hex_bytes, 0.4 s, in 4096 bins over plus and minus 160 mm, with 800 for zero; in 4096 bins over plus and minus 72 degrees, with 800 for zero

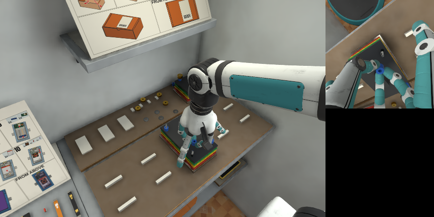R 97 514 368, -1 100 0, -63 0 77, 11, tips 0 -13 146, 91 -29 144, 8 11 147, -8 11 146, -100 -32 140. Base. Camera 648, -1 70 71, 100 1 0

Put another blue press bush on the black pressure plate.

84A7A680D8067EE80CFFF8007DD81680080080081380E80A7E6815817800800800800800800
